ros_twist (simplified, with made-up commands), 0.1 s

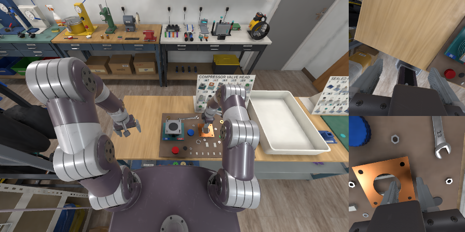R 512 -232 40, 0 1 -100, 100 -1 0, 39. L 351 249 215, 1 0 -100, 27 -96 0, 94. Base. Head 0 55. Camera 16 0 852, 57 0 -82, 0 -100 0

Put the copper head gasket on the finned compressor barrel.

right_twist: {linear: {x: 0.002, y: -0.005, z: -0.028}, angular: {x: 0.00, y: 0.00, z: 0.00}}
right_gripper: {position: 0.039}
left_twist: {linear: {x: 0.000, y: 0.000, z: 0.000}, angular: {x: 0.00, y: 0.00, z: 0.00}}
left_gripper: {position: 0.094}
cmd_vel: {linear: {x: 0.000, y: 0.000}, angular: {z: 0.00}}
head: {pan: 0.00, tilt: 0.00}
